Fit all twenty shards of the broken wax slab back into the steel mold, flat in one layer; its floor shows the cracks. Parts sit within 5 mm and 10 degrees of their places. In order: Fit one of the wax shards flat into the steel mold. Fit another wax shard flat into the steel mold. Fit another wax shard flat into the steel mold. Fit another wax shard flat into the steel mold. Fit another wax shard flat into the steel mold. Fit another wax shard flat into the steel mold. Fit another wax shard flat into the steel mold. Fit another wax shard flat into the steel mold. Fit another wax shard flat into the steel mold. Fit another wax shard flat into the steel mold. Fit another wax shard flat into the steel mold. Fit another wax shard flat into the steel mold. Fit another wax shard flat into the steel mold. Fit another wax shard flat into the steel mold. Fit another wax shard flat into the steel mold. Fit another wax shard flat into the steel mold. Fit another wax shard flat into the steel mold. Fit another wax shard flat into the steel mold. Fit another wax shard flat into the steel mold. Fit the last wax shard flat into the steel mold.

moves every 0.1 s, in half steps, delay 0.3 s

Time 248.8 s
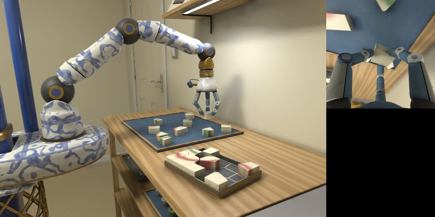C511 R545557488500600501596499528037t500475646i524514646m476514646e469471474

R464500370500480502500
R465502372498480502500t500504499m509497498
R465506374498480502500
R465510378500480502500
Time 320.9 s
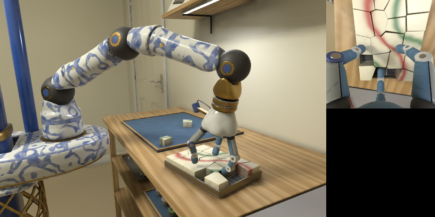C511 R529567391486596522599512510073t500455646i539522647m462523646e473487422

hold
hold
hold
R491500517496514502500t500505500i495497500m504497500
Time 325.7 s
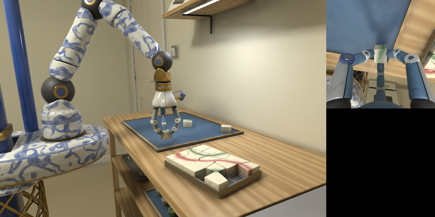C511 R499563454500600500513500401029t500476646i519511646m481511646e439447472

R537478382500502500500
R537490376
R537498376
R537500376500500498500
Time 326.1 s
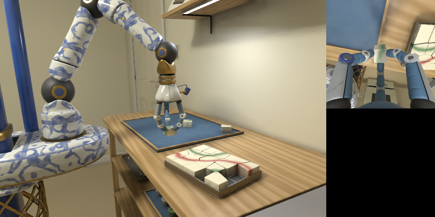C511 R503557440499600500513500401029t500476646i519511647m482510646e442448467

R537502376
R537504378
R537510384t500507498i493493496m504496498
R534514392
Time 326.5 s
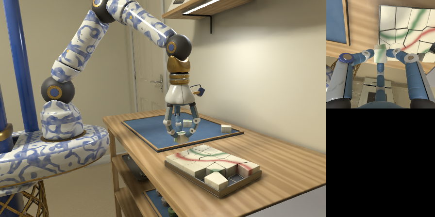C511 R512556414499600501512501401029t500476646i519511647m482510646e455455457

R525514417
R517510445500502498500
R510504475
hold
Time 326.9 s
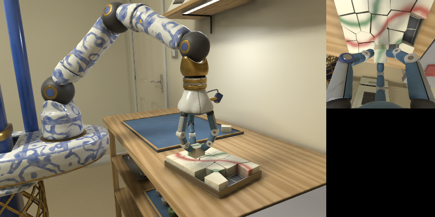C511 R519558390499600501512501401029t500476646i519510646m481510646e465466443

hold
hold
R502510498500502500500
R502520498502506500500
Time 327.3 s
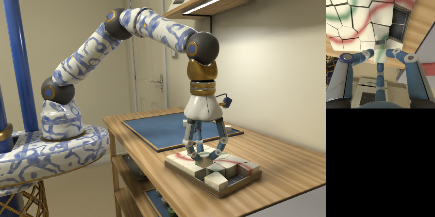C511 R522559382500600502511502401029t500476647i519510646m481510646e468471437

R502524498
R500518500
Rt500508497m504497499
hold
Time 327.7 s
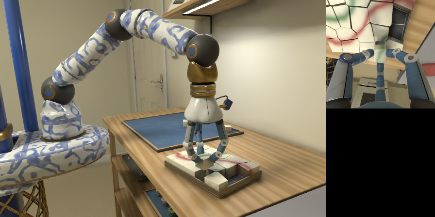C511 R522561382500600502509502400029t500476647i519510646m481510646e469472437

hold
R500502500496494496500
R498504500492490494500
R498506502
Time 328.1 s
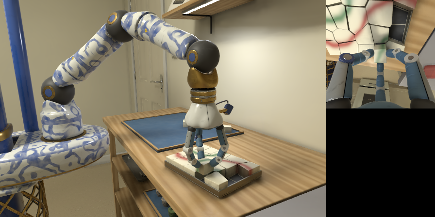C511 R522564382500600502508502400029t500476646i519510646m481510646e469473436

R498508502498498498500
R502514500502500498500
R502516498504500496500
R502518498504500498500
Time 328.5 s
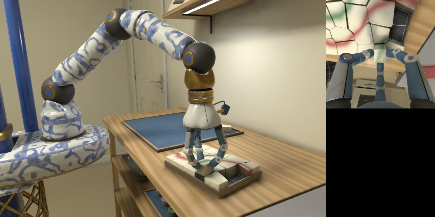C511 R522564382503600499513499401029t500476646i519510646m481510646e468471438

R500516498504500498500
R502510500
hold
hold
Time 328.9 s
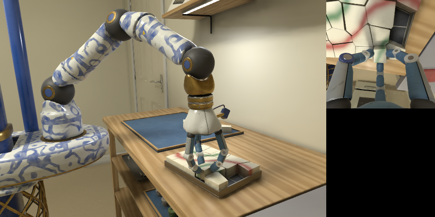C511 R522568382504600501513501401029t500476646i519511646m481510646e469472436

Rt500504498i497496498m502499499
Rt500499500i500499500m501500500
Ri501500500m499500500
Rt500498500i501501500m498501500
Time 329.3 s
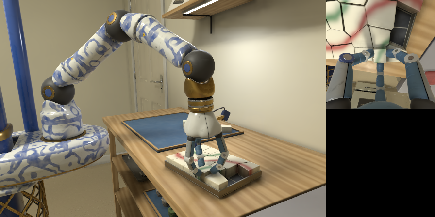C511 R522569382505600503513502401029t500476646i519511646m481510646e469473435

Rt500498500i502501500m498501500
Rt500497500i502501500m497502500
Rt500496500i503501500
hold
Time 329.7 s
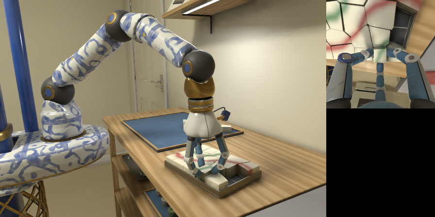C511 R522569382505600502513502401032t500474646i520512647m479510647e469473435

hold
hold
R500498500
R500494500t500499501e502502508
R500488500t500500501i501501500m498501500
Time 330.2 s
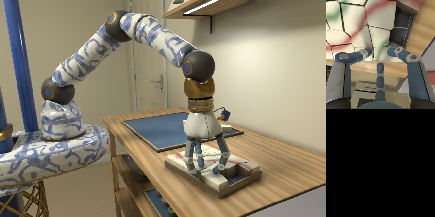C511 R522569382505600502513502401039t500470646i523513647m477512647e469473435

R500482500t500502500m498502500
R500482500m499502500
hold
R500498502
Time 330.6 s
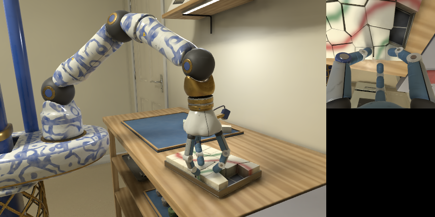C511 R522567382505600502513502401040t500470647i524513647m476512647e469473436

hold
hold
R501498522500504500500t500496500i504502500m497502500
R501494548500510500500
R503490584500518502500i503502500
